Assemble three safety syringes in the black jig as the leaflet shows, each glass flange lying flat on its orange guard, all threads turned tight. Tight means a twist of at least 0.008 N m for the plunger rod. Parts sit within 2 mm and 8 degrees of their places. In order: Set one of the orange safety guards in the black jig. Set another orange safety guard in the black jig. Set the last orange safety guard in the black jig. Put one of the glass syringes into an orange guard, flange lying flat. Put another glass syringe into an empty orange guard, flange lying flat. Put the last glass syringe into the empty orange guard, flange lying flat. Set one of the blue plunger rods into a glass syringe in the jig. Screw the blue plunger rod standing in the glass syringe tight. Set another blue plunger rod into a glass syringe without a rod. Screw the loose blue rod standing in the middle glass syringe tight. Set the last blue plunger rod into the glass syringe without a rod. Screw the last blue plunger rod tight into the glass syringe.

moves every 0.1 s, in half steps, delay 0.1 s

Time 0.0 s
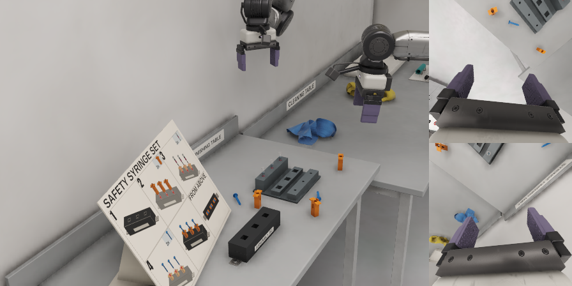C526 R524634655499600497406498467094e545616730 L585642576490599503506497600094e670595566

hold
R509500492491502505500
R520500481476504512500
R537500467459504523500
R550498454446504533500
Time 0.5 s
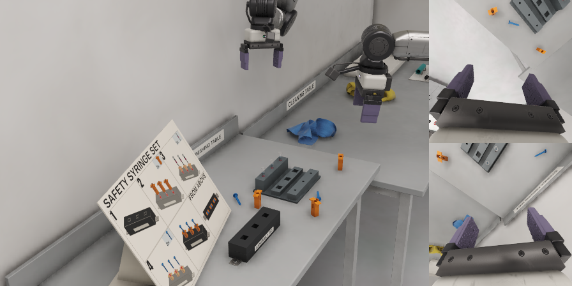C526 R527634652492599485405488470094e548616732 L584642576490599503506497600094e670595566

R556496452443502536500e594500551
R550494457450498534500e585494548
R536492468463496528500e573494533
R524494479476496518500e562498515
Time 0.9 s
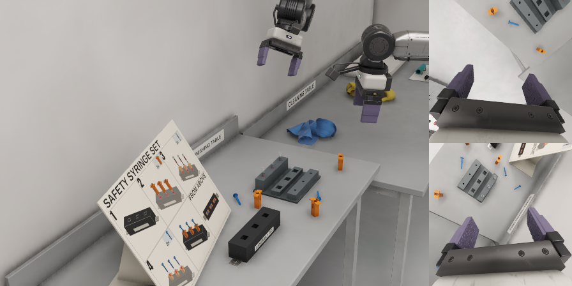C526 R538633642469581450413455481094e567617742 L584642576490599504506497600094e670595566

R512498489487498510500
R504500496
R501500499499500501500
hold
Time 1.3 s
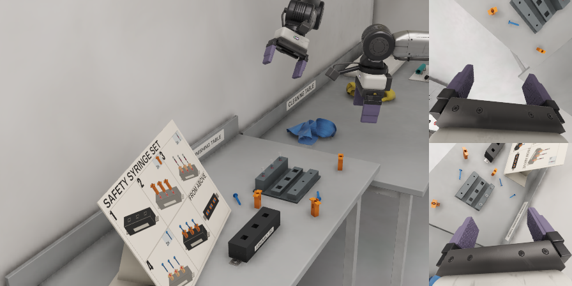C526 R540633640465575443416448484094e576617744 L585642576490599503506497600094e670595566

hold
B500500497
B501500490
B502500480
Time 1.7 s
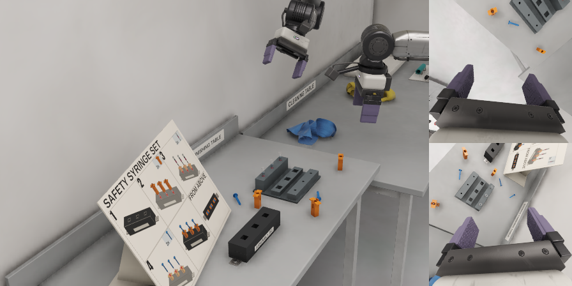C526 R540633641464574444416448485094e576616744 L584642576491599503507497600094e670595565

B503500469
B503500459
B504500450
B505501442
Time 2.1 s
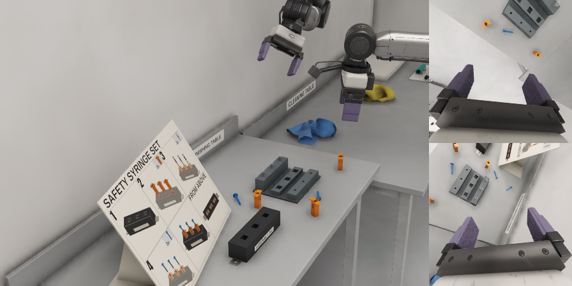C526 R536633649459574447415448493094e581616748 L573642581491599504517497599094e660595562

B506501435
B506501429
B507501425
B507502422
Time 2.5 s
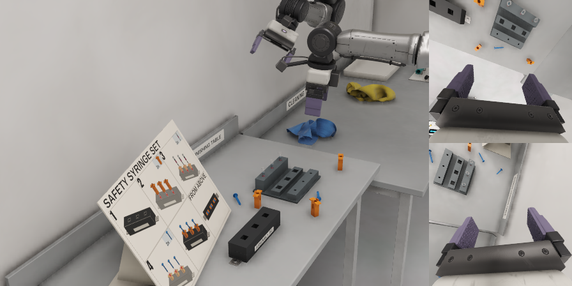C526 R532633667449574457415448510094e595616754 L554642592492599506536497593094e636595557

B507503421
B507503420
B506503421
B506503424
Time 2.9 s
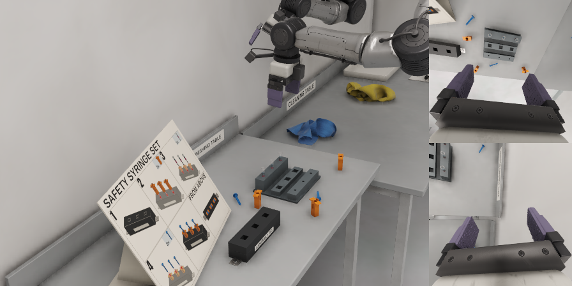C526 R531633688440574470420448530094e613616758 L535642610494599508557497582094e607595556

B506503428
B505504432
B504504439
B503503446
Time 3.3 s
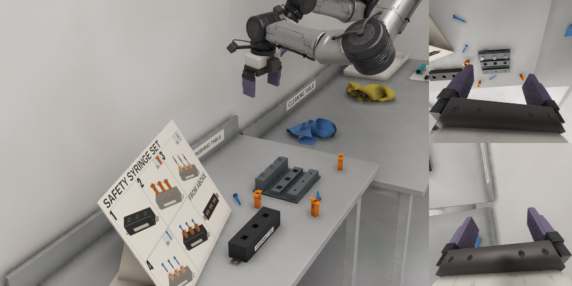C526 R536633707435574484429448547094e632616757 L523642629496599509573497568094e581595562

B502502455
B502502464
B502502474
B501501484
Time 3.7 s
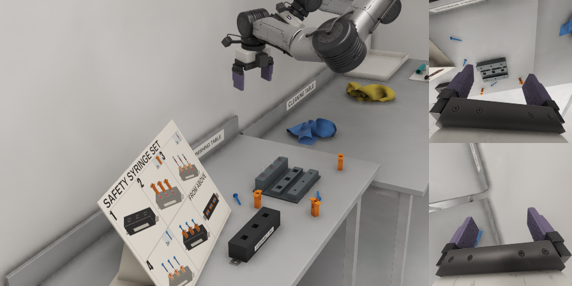C526 R541633717434574492435448555094e643616754 L519642642497599510582497558094e565595568

hold
hold
hold
hold
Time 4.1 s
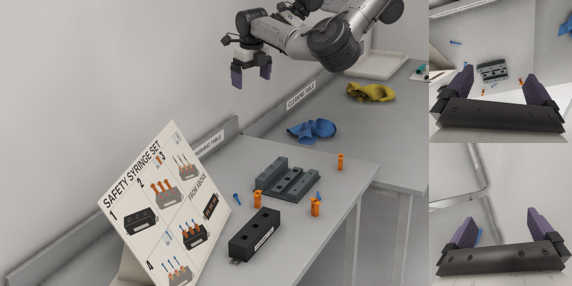C526 R542633718433574493436448557094e646616754 L518642644497599510583497556094e562595570

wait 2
R500508500e500508500 L500508500e500508500
R500518500e500518500 L500518500e500518500
R500530500e500532500 L500530500e500532500
R500540500e500540500 L500540500e500540500
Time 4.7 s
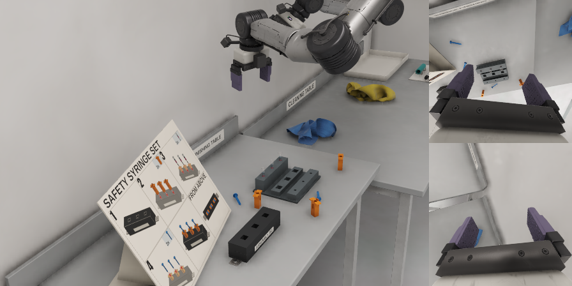C526 R542635718433574493436448557094e646618753 L518644644497599510583497556094e563597570

R500550500e503542500 L500550500e501546501
R500552500e504540499 L500552500e501544501
R500546500e503540497 L500546500e501542501
R500540500e501540499 L500542500e500540500
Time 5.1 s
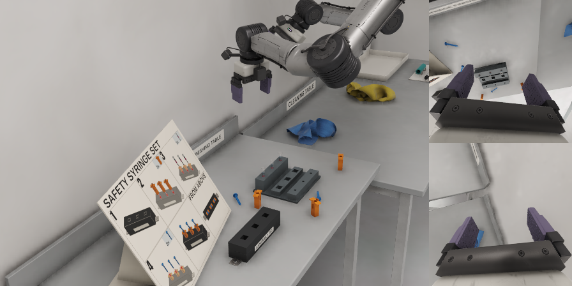C526 R542645718433574493436448557094e646627753 L518654644497599510583497556094e563606570

R500538500e500540500 L500538500e499540499
R500540500e499542501 L500538500e500540500
R500540500e499542501 L500540500e500542500
R500540500e500542500 L500542500e500542500
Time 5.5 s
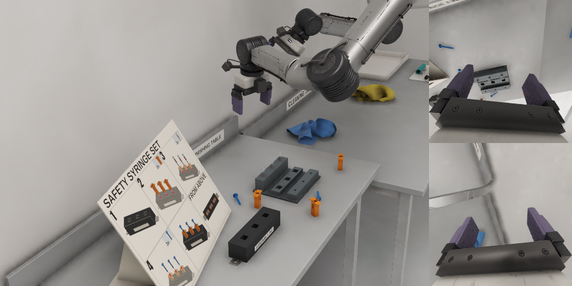C526 R542654718433574493436448557094e646636753 L518663644497599510583497556094e563615570

R500540500e500542500 L500542500e500542500
R500542500e500542500 L500542500e500542500
R500540500e500542500 L500540500e500542500
R500542500e500542500 L500542500e500542500
